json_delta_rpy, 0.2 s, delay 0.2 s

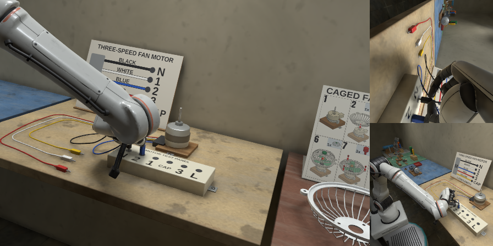R 547 -303 72, 83 -2 -56, 8 99 9, 0, tips 21 51 154, 30 82 157, 9 64 89, -15 62 79, -32 60 72. Base. Camera -211 -757 444, 88 35 -33, 40 -91 13

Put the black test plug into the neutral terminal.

{"arm": {"position": {"x": 0.1, "y": -0.5, "z": 3.7}, "rotation": {"roll": -1.7, "pitch": 3.9, "yaw": 0.0}, "grip": 0.05, "thumb": {"thumb_x": 2.3, "thumb_y": -1.4, "thumb_z": 0.8}, "index": {"index_x": -3.1, "index_y": 1.4, "index_z": 0.0}, "middle": {"middle_x": 0.0, "middle_y": -1.9, "middle_z": 9.0}, "ring": {"ring_x": 0.7, "ring_y": -3.5, "ring_z": 9.3}, "little": {"little_x": -0.2, "little_y": -3.0, "little_z": 6.8}}}
